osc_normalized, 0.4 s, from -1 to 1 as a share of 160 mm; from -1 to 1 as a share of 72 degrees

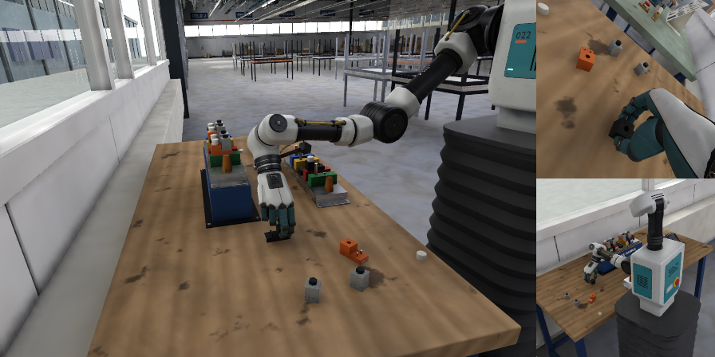R 580 -160 915, -1 0 -100, 17 99 0, 22, tips 15 29 124, 23 67 125, 7 67 125, -10 40 62, -21 39 56. Base. Camera 866 478 1327, -34 -86 -37, -92 38 -4

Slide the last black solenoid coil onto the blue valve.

[-0.131, -0.363, 0.213, -0.001, 0.000, -0.268, 0.85, 0.000, 0.000, 0.000, 0.005, 0.000, -0.006, 0.000, 0.000, 0.000, 0.001, 0.005, -0.016, -0.004, 0.000, -0.010, 0.000, 0.000, 0.000]
